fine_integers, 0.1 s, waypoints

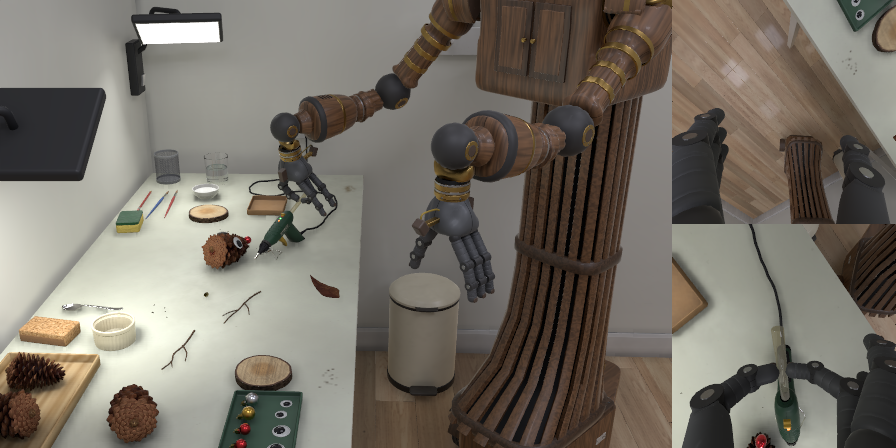R 408 -517 109, -25 -6 -97, -22 97 0, 6, tips 0 -14 129, 23 90 138, 0 9 131, -23 90 138. L 699 237 263, 0 0 -100, 0 -100 0, 126, tips 0 76 145, 23 -74 147, 0 -74 147, -23 -74 147. Camera 1637 986 860, -62 -68 -39, -74 67 0
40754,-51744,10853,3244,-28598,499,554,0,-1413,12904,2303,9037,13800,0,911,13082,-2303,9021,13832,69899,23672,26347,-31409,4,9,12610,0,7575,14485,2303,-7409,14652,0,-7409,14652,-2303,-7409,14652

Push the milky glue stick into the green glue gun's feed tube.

41017,-51760,10725,3373,-28516,405,0,0,-1138,12775,2303,8992,13863,0,507,12885,-2303,8950,13907,69937,23678,26285,-31408,15,-2,12610,0,7576,14485,2303,-7410,14652,0,-7410,14652,-2303,-7410,14652
